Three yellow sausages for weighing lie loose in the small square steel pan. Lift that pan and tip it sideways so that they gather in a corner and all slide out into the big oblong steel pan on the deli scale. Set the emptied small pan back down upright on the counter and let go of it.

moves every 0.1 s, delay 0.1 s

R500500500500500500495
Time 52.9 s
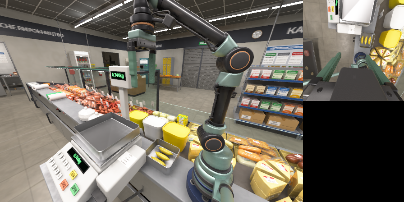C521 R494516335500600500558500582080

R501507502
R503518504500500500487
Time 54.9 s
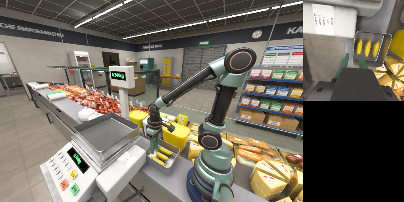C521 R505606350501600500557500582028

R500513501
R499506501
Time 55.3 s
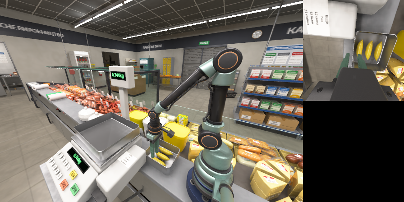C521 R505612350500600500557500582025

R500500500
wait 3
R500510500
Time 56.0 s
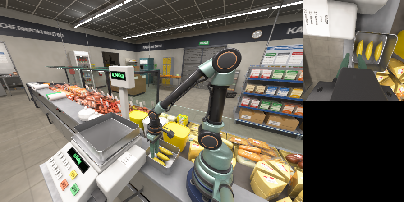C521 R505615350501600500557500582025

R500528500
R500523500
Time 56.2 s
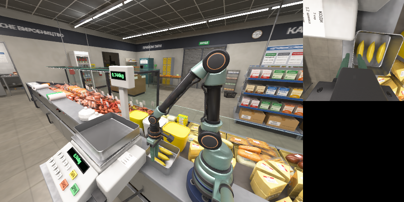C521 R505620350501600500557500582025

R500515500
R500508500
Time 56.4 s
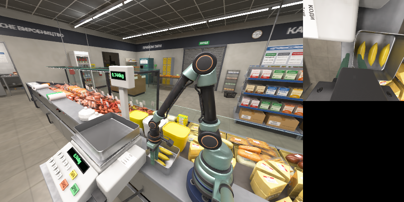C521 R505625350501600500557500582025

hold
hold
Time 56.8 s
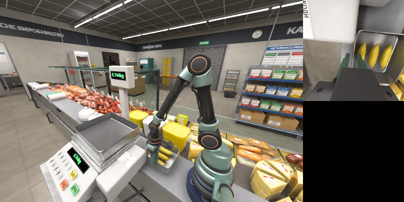C521 R505627350500600500557500582025

R500500500500500500500
hold
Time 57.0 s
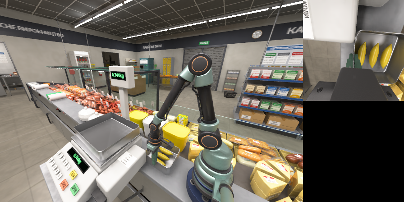C521 R505627350500600500558500581002

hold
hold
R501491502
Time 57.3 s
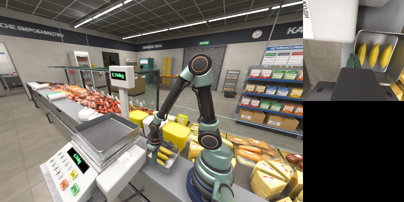C521 R505627350500600500558500582002

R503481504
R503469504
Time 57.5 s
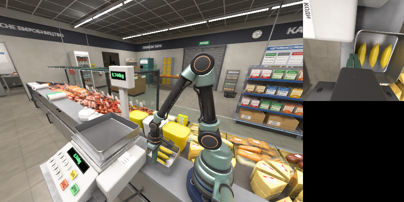C521 R505624351500600500558500582002

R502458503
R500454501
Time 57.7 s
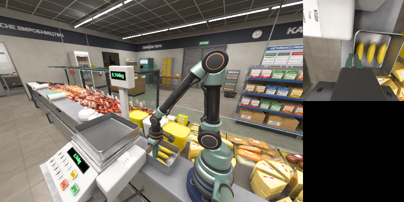C521 R506614352500600500558500582000

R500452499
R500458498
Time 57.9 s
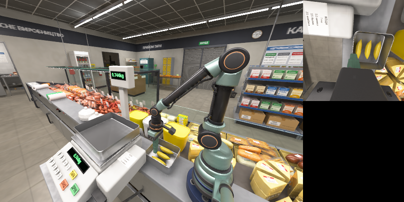C521 R506603352500600500558500582000

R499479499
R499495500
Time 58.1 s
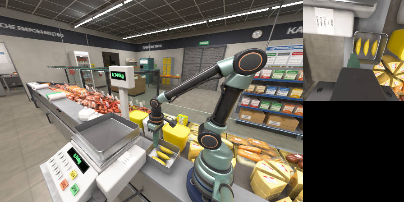C521 R505598352499600500558500582000

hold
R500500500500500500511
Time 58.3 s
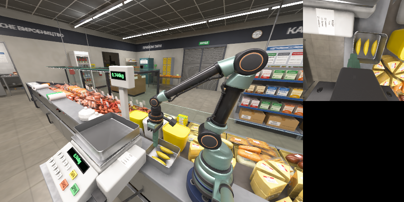C521 R505598351500600500558500582000

R500505500
R500514500500500500523
R500521500
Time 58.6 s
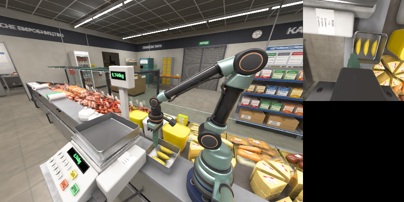C521 R505599352500600500558500582022

R499525499
R499522500
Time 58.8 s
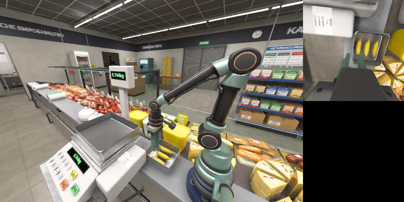C521 R505605351500600500558500582023

R500515500
R500509500
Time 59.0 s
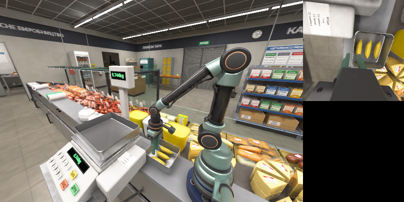C521 R505609351500600500558500582023

R499505500500500500503
hold
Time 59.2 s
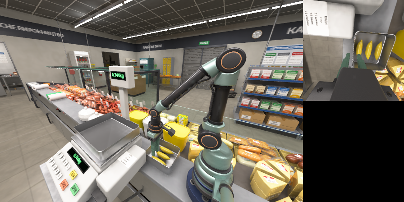C521 R505611351500600500558500582023

hold
R500500500
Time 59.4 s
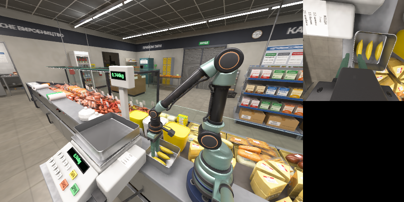C521 R505611351500600500558500582026

hold
hold
R500511500
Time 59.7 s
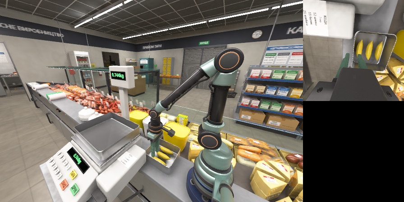C521 R505611351500600500558500582026

R500522501
R500528501
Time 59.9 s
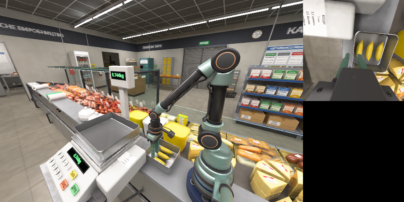C521 R505614351500600500558500582026

R500529500
R500524500
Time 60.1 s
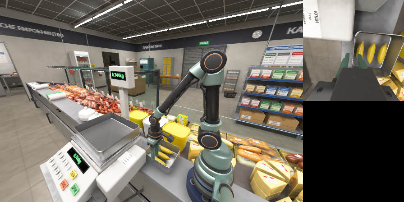C521 R505623352500600500558500582026

R500516500
R500508500
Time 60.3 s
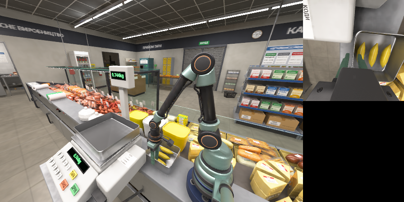C521 R505626352500600500558500582026

hold
hold
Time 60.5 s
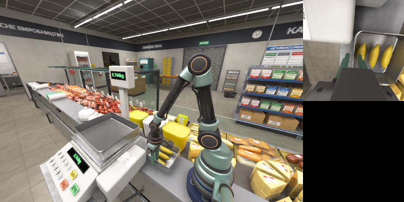C521 R505627352500600500558500582026

R500500500500500500474
hold
hold
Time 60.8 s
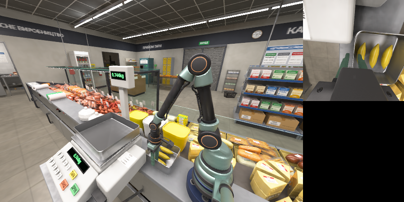C521 R505627352500600500558500582014

hold
hold
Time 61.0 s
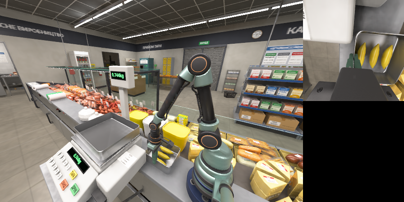C521 R505627352500600500558500582002

hold
R502491502
R503480504
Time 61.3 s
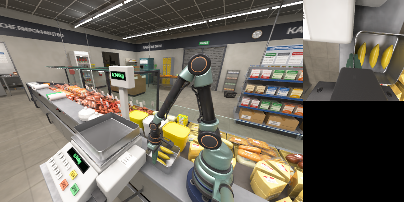C521 R506626352500600500558500582002

R502468504
R501458503
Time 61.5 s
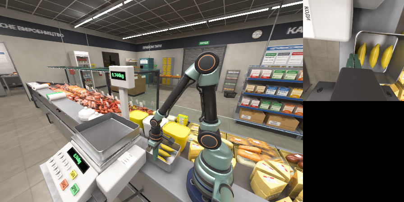C521 R506619353500600500558500581002

R500452501
R500450499
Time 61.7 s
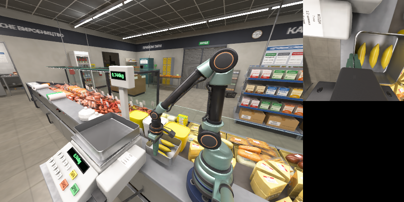C521 R506609353500600500558500581002

R499450498
R498451497
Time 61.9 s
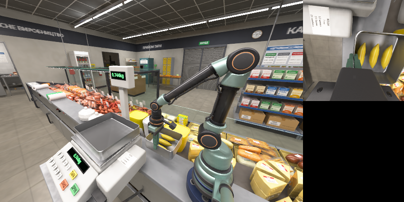C521 R506600353500600500558500581002

R497453496
R496458495
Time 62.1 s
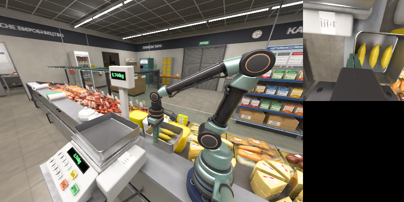C521 R506589352500600500558500581002

R496468496
R498478497
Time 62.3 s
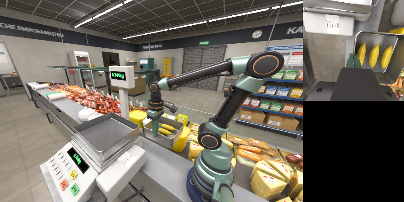C521 R505580351500600500558500582002

R499489499
R499496500
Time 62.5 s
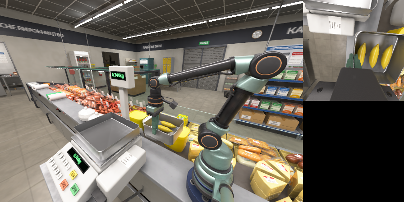C521 R505577351500600500558500582002

hold
hold
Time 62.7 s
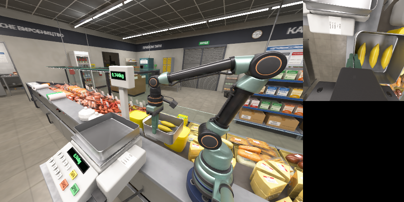C521 R504577351500600500558500582002

R491491497502501503500
R480482494504502508500
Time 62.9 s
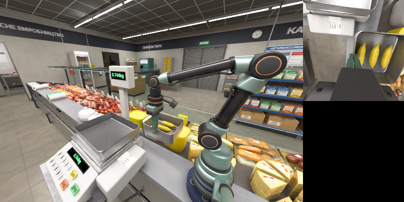C521 R504577350500600500558500581002

R468476493505503512500
R459473493504504514500
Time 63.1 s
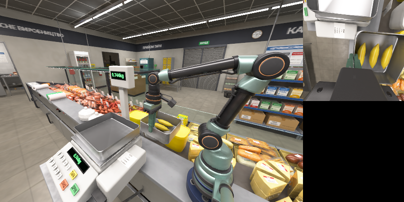C521 R498572349491600503560502580002

R453474496504505516500
R450475499503506517500
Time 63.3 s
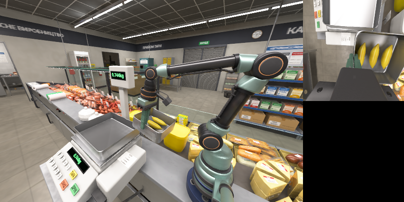C521 R486565346477597507562509578002

R449476502502507517500
R448477505501507517500
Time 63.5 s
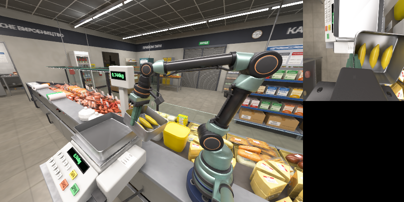C521 R474560346465593509565517574002

R448478508501507517500
R448479511500508517500
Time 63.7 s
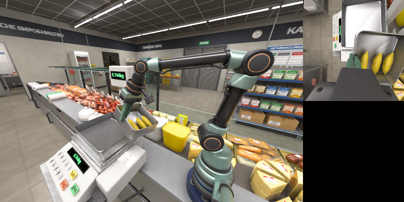C521 R465556346457590510566524572002

R447481515500508517500
R447481518500508517500
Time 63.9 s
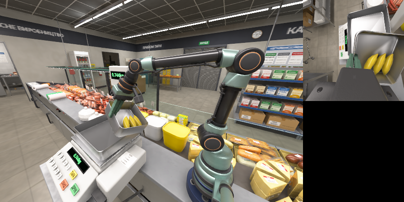C521 R450551349443581513566535567002

R449482522500508516500
R450484526500507516500
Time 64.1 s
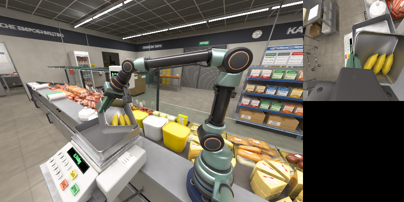C521 R442548351436576515565542563002

R453486530501507517500
R458487532502506517500
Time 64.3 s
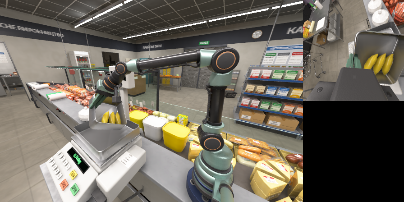C521 R428545358426565519561553559002

R469490529504505517500
R481494525505504518500
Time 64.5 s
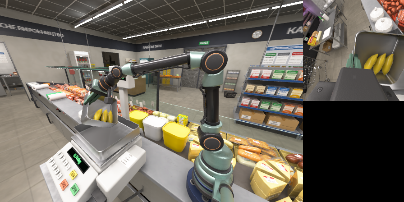C521 R422543362421557522557558558002

R493498517505503518500
R502500509506502517500
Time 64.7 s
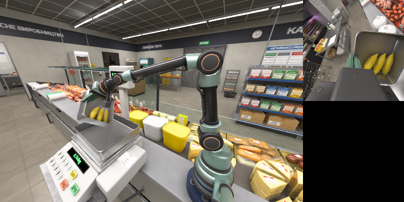C521 R418542366414544525550563559002

R506502506506501517500
R506505505506501517500
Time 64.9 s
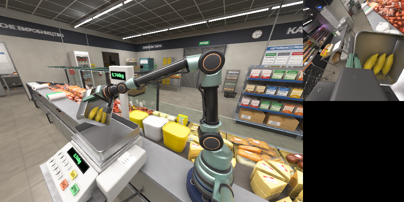C521 R419543367408527528539568562002

R504507505506501516500
R503508504506501516500
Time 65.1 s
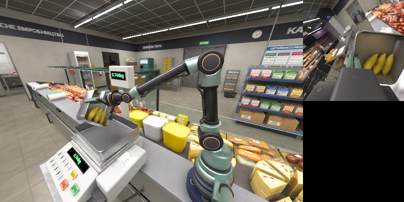C521 R420545368405514529531570565002

R503506503506501517500
R504504503506501516500
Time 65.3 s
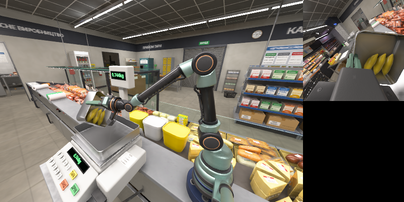C521 R421546368405504530524570567002

R504502502505501515500
R504500501505500514500
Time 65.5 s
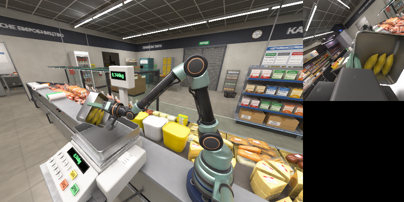C521 R422547369405488530514570570002

R505498500505500513500
R506496500505500513500
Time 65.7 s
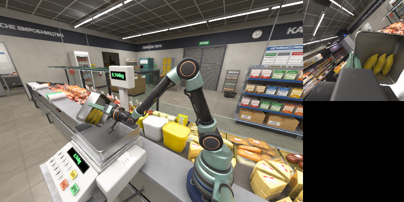C521 R423547369407478530507569572002

R506494500505500513500
R506492499505500513500
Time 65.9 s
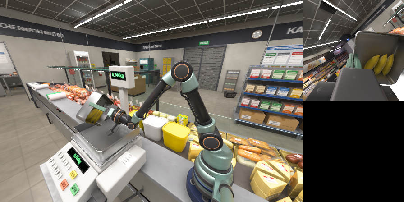C521 R424546369410468530501567574002

R505492499504500511500
R504494499503500508500
